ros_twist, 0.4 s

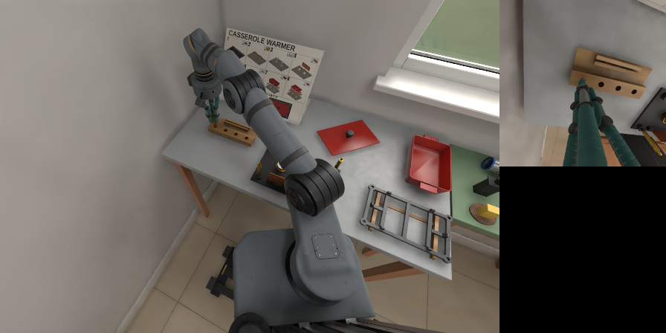R 656 269 875, 0 0 -100, 48 -88 0, 13. Base. Head -4 58. Camera 9 164 1519, 53 -4 -85, -7 -100 0

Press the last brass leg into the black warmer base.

twist: {linear: {x: 0.000, y: -0.002, z: 0.016}, angular: {x: 0.00, y: 0.00, z: 0.00}}
gripper: {position: 0.000}
cmd_vel: {linear: {x: 0.000, y: 0.000}, angular: {z: 0.000}}
head: {pan: 0.00, tilt: 0.00}
